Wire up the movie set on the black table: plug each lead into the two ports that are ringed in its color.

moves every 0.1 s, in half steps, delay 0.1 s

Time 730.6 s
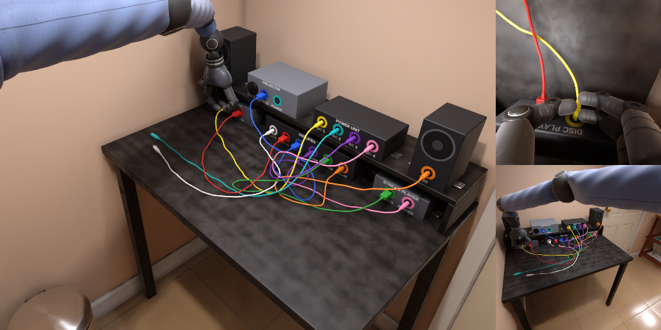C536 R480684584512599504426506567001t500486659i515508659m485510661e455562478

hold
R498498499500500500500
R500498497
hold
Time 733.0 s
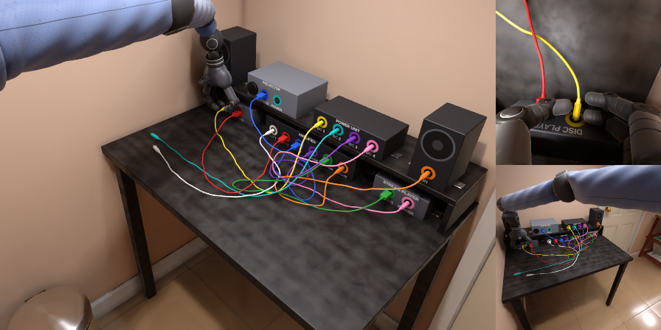C536 R480684584512599504426506567020t500478658i515520660m485520660e457561477

R495488493t500501500
R491472488501498498500
R482456481500494500500
R465448470499482502500
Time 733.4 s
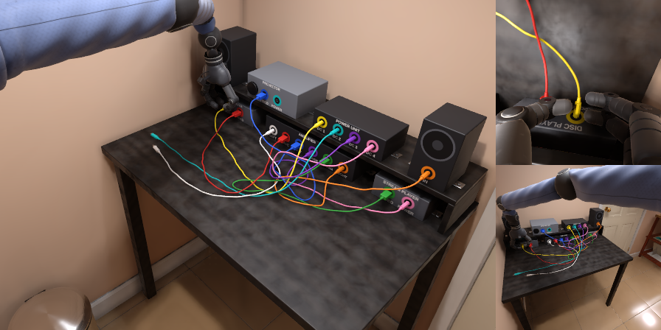C536 R478679582512599504425506566019t500479658i515520660m485520660e462557474

R450452463499472502500
R447466461500466503500
R448480466500464503500
R451490469498462503500
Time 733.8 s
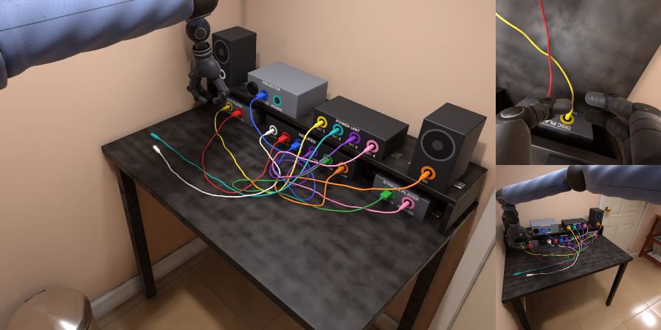C536 R467672575510599508411505546019t500479658i515520660m485520660e473550466

R451494472498462503500e512490492
R452496470498462503500e509488492
R454494471499464502500
R454496471499464502500
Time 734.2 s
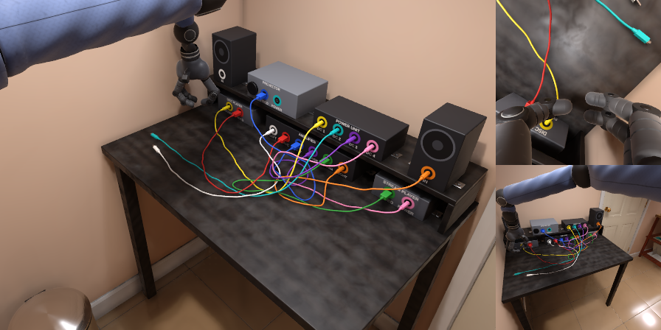C536 R458671570507599508403505522019t500479658i515520660m485520660e476547463

R454496471498462503500
R455496472498462503500
R455496472498464503500
R453496473498464503500
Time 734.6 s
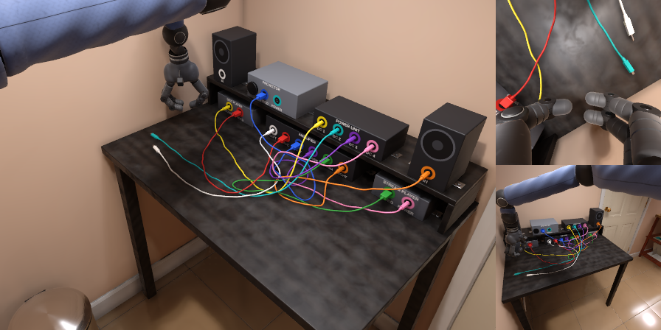C536 R448671564503600509400504493019t500479658i515520660m485520660e479545460

R453496473499462502500
R455498472499462502500
R455498472497464500500e492494507
R454496474497464500500e491490508
